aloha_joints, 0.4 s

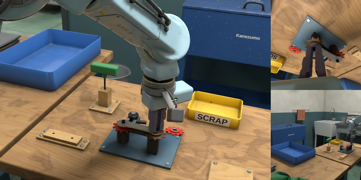R joints 49 38 23 90 -35 65 -86, 519 -312 885, 0 0 -100, -74 67 0, 7. Torso joints 425. Camera -14 -439 1272, 83 27 -48, 33 -94 4
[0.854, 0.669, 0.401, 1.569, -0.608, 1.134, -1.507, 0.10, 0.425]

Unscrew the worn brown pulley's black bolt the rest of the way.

[0.963, 0.703, 0.572, 1.568, -0.750, 1.174, -2.252, 0.00, 0.425]
